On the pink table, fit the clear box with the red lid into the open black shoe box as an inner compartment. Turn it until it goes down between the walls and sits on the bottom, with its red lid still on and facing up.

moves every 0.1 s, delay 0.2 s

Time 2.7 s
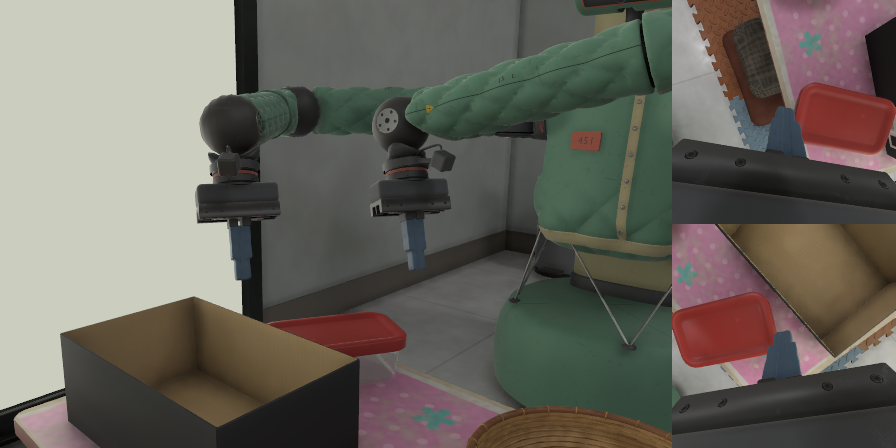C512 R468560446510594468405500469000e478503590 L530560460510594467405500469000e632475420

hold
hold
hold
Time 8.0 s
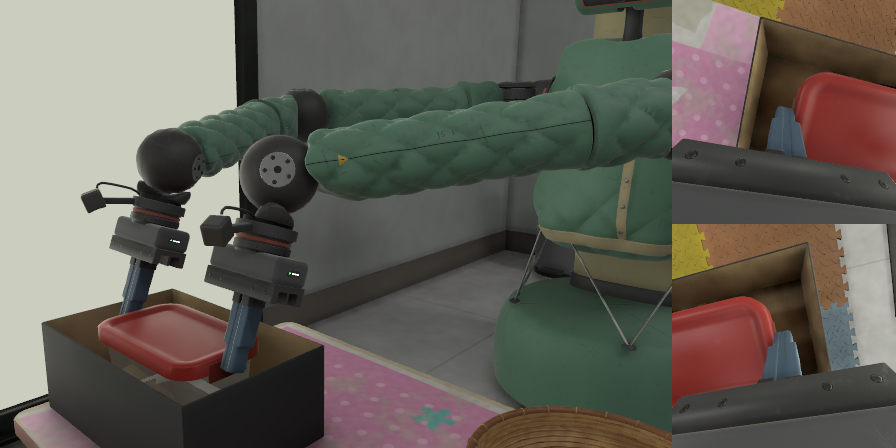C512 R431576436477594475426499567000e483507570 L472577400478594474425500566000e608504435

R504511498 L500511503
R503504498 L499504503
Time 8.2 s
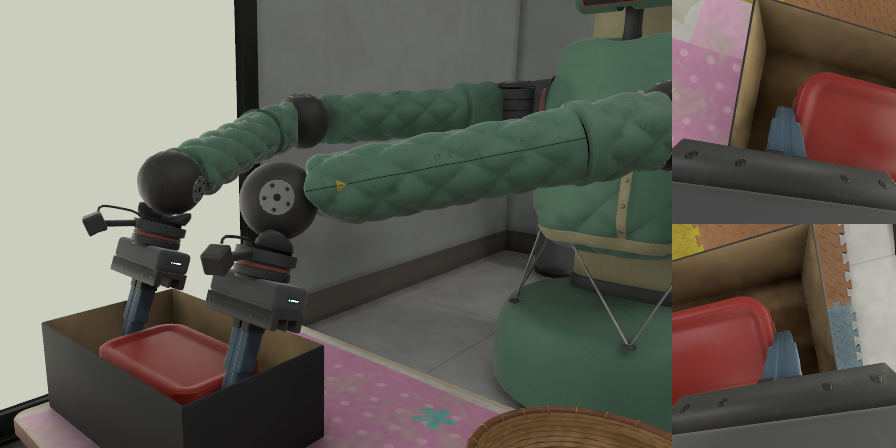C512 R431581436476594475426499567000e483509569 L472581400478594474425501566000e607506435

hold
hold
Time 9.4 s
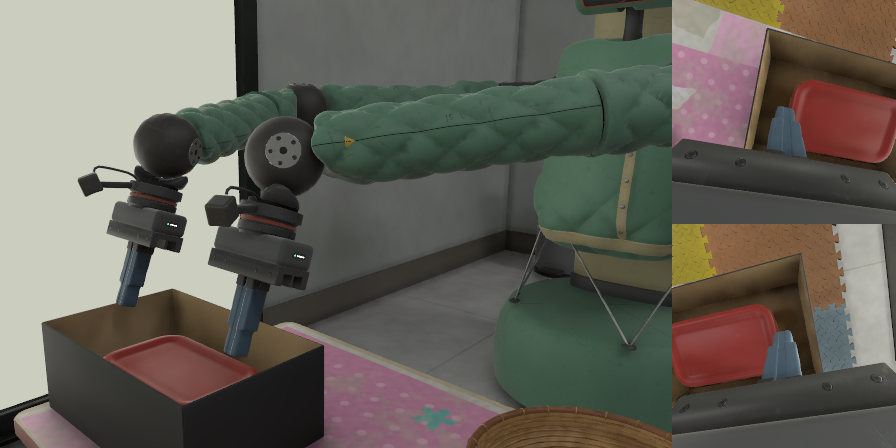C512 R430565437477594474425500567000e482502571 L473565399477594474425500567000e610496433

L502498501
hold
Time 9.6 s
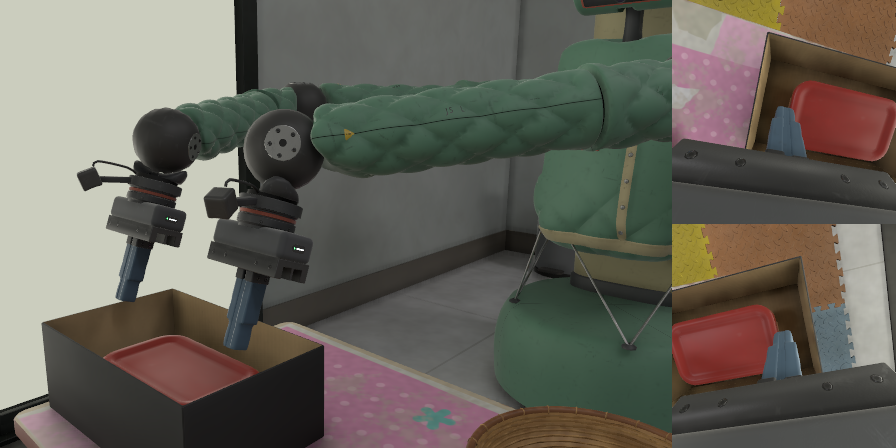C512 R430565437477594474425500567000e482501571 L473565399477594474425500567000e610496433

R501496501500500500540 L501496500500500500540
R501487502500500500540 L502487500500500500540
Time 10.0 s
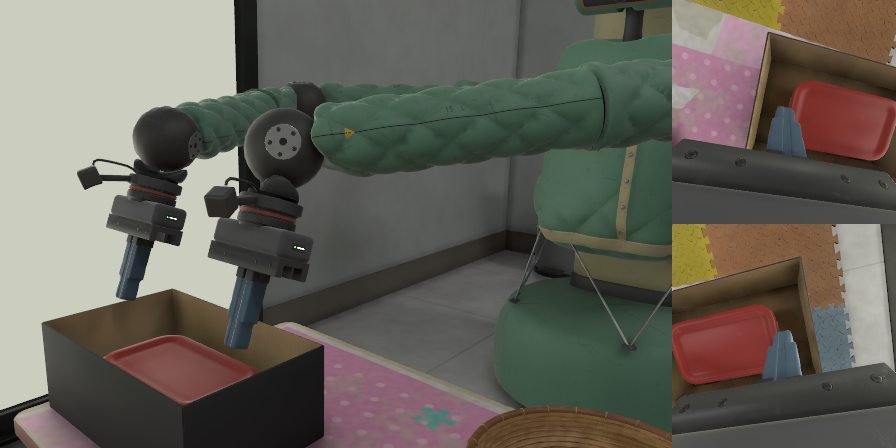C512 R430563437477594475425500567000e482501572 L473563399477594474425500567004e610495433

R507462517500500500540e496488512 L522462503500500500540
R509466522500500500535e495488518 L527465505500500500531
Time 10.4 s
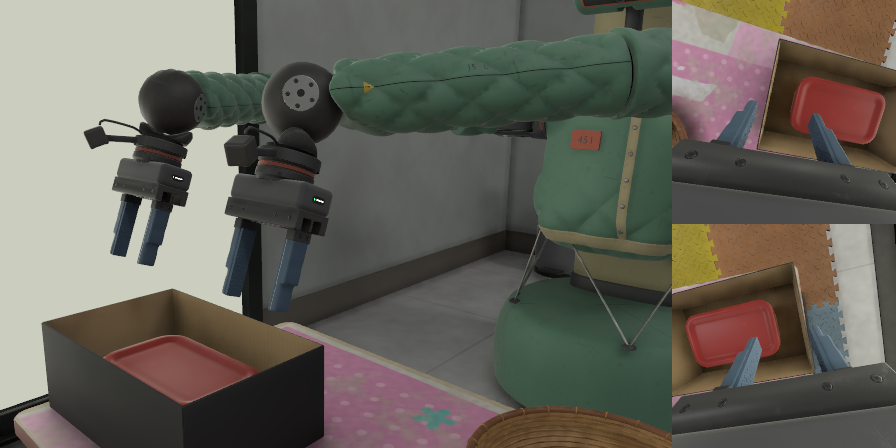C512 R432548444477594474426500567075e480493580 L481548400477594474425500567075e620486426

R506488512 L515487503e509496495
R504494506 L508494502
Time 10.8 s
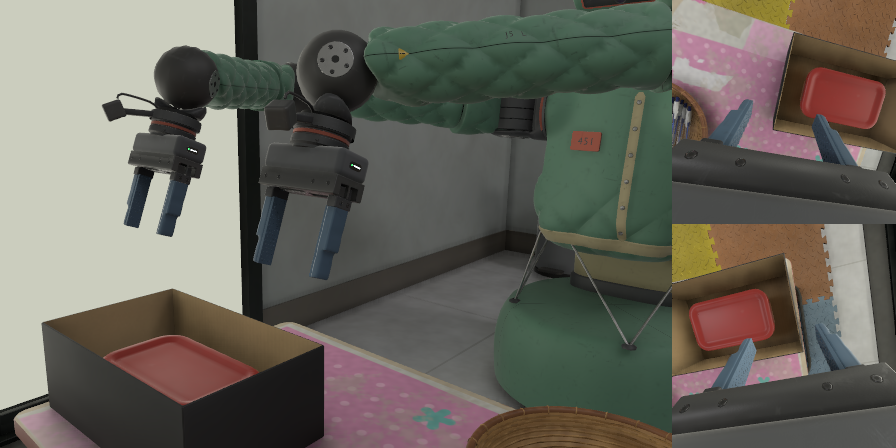C512 R435543449477594474426500567075e479490587 L488543401477594474425500567075e627481422

hold
R501497500
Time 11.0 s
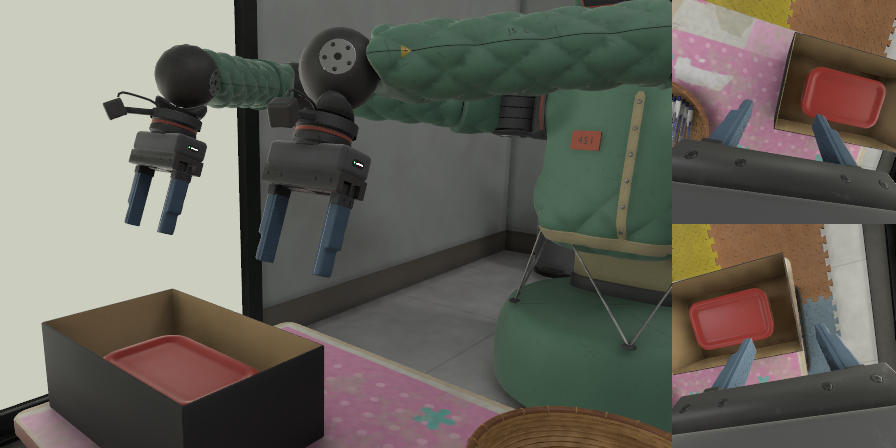C512 R435544450477594474426500567075e479491587 L488543401477594474425500567075e627481422

hold
R501497500
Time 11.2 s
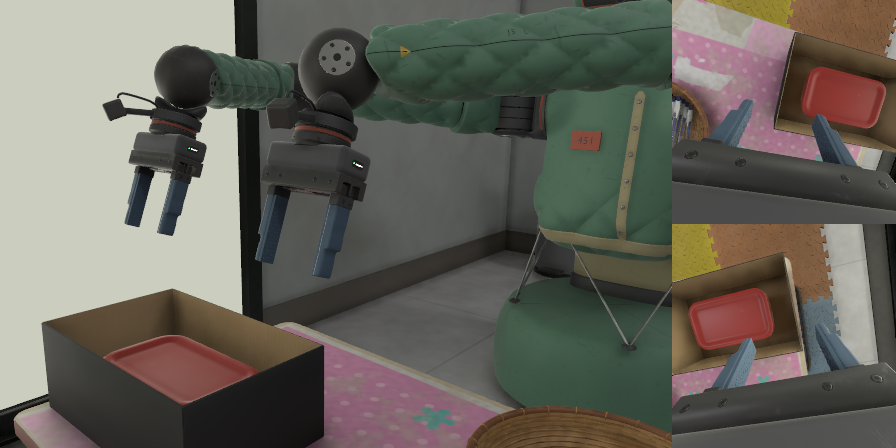C512 R435544450477594475425500567075e479490587 L488543402477594474425500567075e627481422

R501497500 L501497501
hold
hold
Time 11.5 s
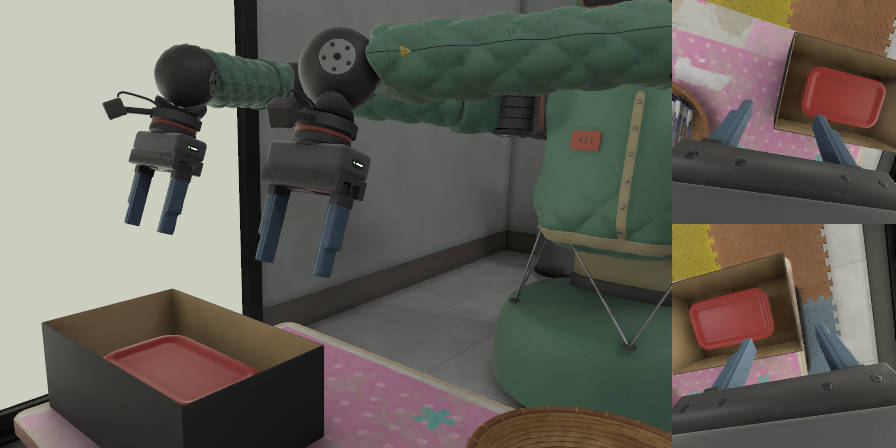C512 R435543449477594475425500567075e479490586 L488543402477594474425500567075e627481422

hold
hold
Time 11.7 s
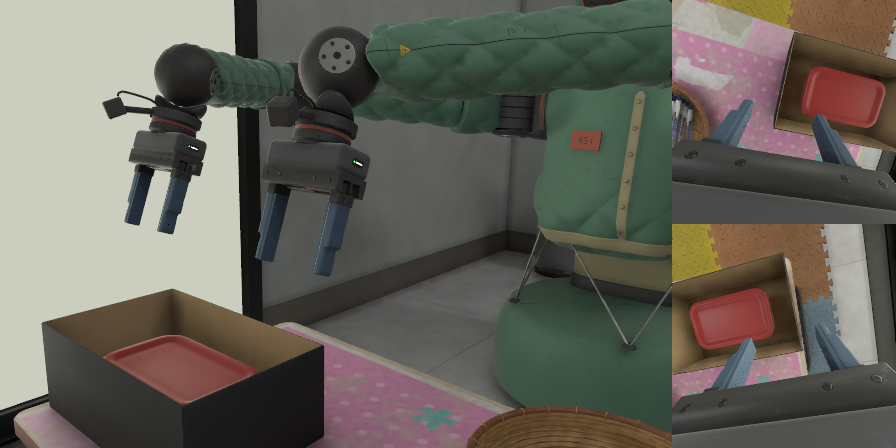C512 R435543449477594475425500567075e479490586 L488543402477594474425500567075e627481422

hold
hold
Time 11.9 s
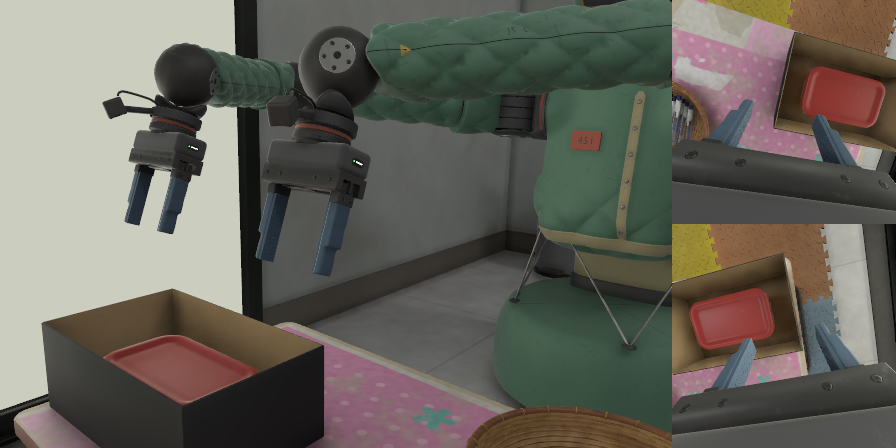C512 R435543449477594475425500567075e479490586 L488543402477594474425500567075e627481422

hold
hold
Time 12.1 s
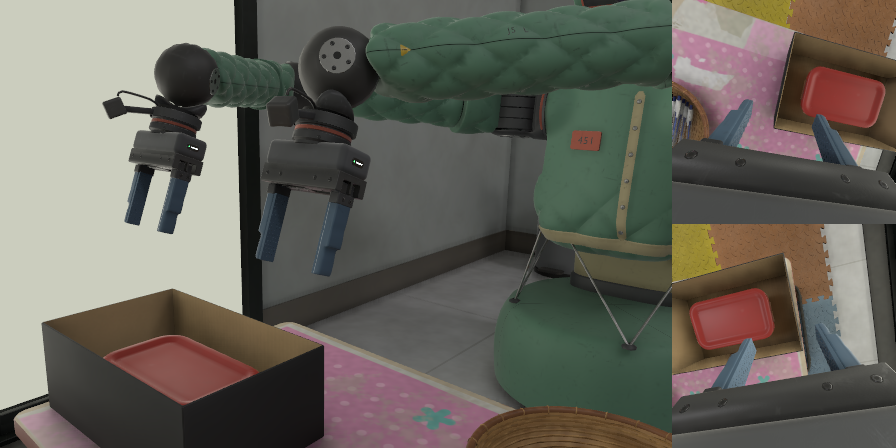C512 R435543449477594475425500567075e479490586 L488543402477594474425500567075e627481422

hold
hold
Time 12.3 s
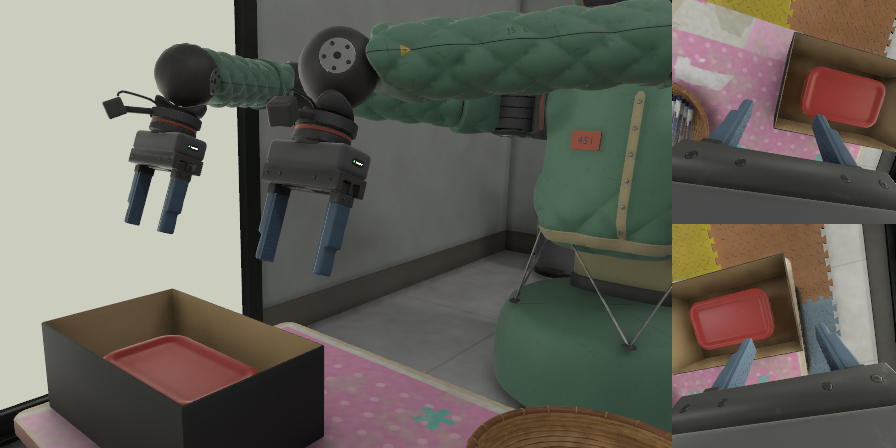C512 R435543449477594475425500567075e479490586 L488543402477594474425500567075e627481422

hold
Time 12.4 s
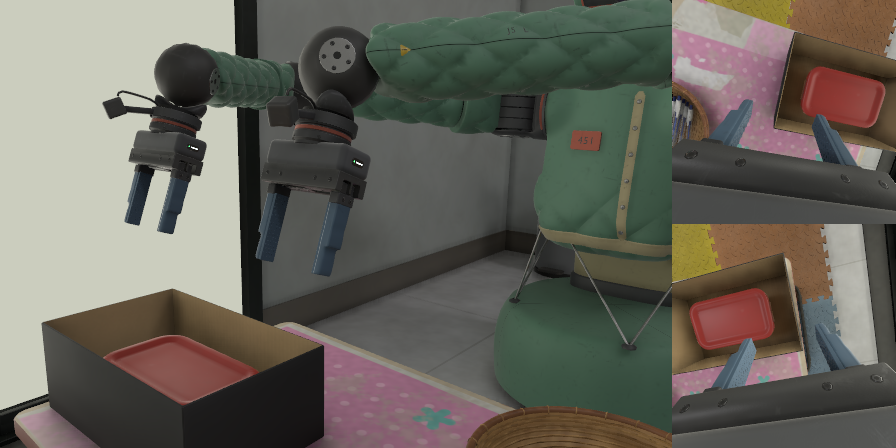C512 R435543449477594475425500567075e479490586 L488543402477594474425500567075e627481422

hold
hold
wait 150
done
